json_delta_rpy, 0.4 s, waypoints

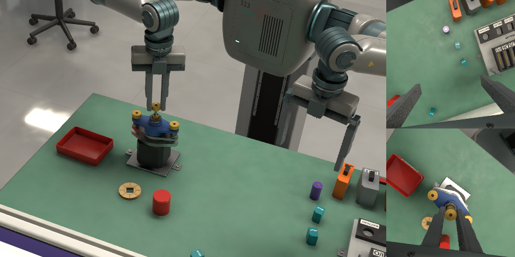R 579 -51 192, 0 0 -100, -66 75 0, 24. L 583 371 265, 0 0 -100, 0 100 0, 128. Camera 1545 633 1051, -68 -40 -62, -56 83 8

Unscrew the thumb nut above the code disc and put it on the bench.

{"right": {"position": {"x": -43.8, "y": 2.5, "z": 39.2}, "rotation": {"roll": -0.2, "pitch": 0.0, "yaw": -30.6}, "grip": 0.00}, "left": {"position": {"x": -0.3, "y": -0.1, "z": -0.3}, "rotation": {"roll": 0.2, "pitch": 0.3, "yaw": 0.0}}}
